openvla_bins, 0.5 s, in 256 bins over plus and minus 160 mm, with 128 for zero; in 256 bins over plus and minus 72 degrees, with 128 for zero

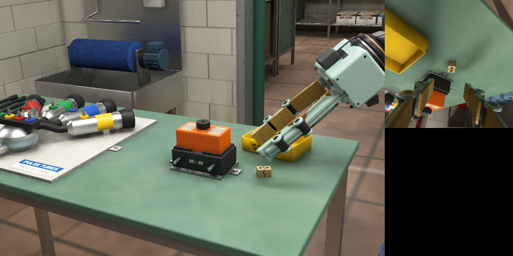R 150 25 912, -73 64 24, 1 36 -93, 70. Camera 424, -4 -94 -35

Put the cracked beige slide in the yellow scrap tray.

132 156 138 128 128 127 49
